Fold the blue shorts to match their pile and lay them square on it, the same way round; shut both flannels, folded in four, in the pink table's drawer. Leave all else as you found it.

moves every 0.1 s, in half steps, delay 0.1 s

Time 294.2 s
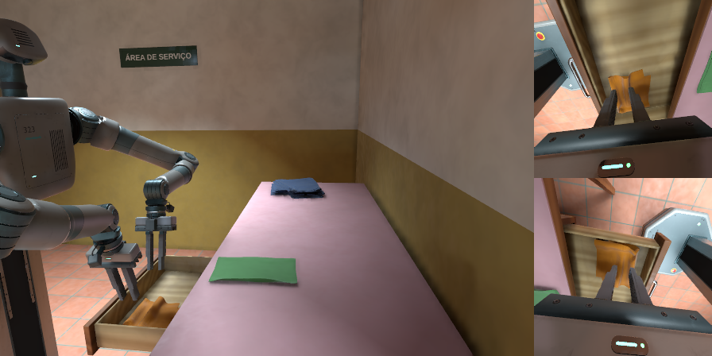C513 R399633464507597524401505511028e392539369 L404633506501595469599496490027e405562612

R584450531504496504508 L579450524502498504508
R588458533e536452534 L583458523502496504500
R590464535502498502508 L585464523502496502508
R592472534502498502500 L587474525504496502500
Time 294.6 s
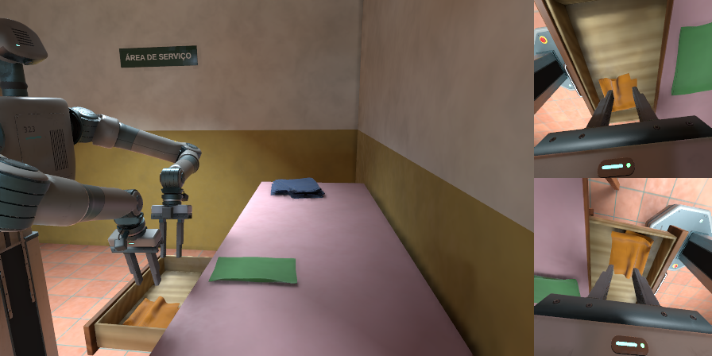C513 R413624469504597526400502509044e398530373 L417624510499596470600498491044e408553614

R594480534504496502508 L587482527504496502508
R596488532 L590488529
R596492532504498500506 L592492528502498500506
R596496532502498500500 L592496528502498500500
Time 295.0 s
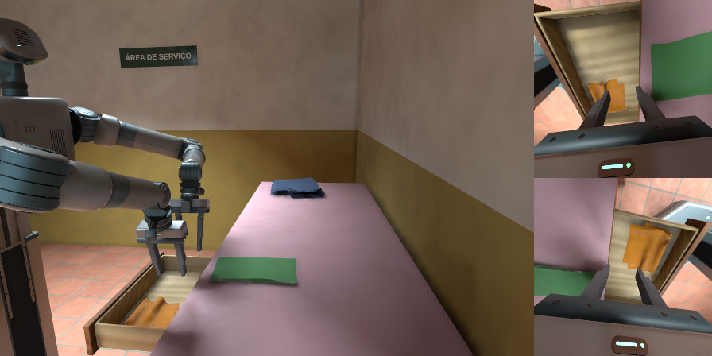C513 R429621475502596527400500507060e403526380 L432621515499596472600500493060e409548615

R596496532502498500500 L592498528502496500500e515482488
R598498532502496500500 L594498528
R598498532e529506561 L594496530504496498500
R598496532504498498500 L592498530
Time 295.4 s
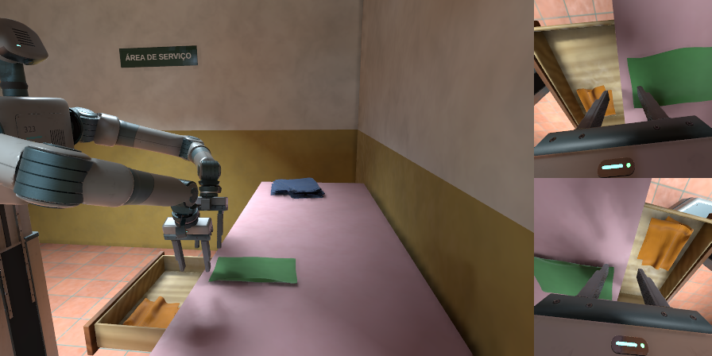C513 R445621480501596528400500505066e408527389 L447621520498596473600500495066e411545614

R598496532502498498500 L592496528504496498500
R596496532502498498500 L593496526
R596496530502496498500 L593498524502496500500
R598498528 L595500522502496500500
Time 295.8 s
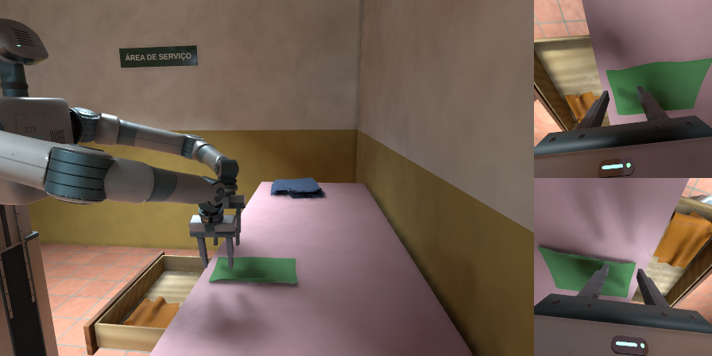C513 R461620486501595530400500504066e413529400 L463621524499597475600500496066e414543610

R595502526504498498500 L592502518
R583520521 L580518514502498498500
R566538515 L565536507502498498500
R545546509 L545544503
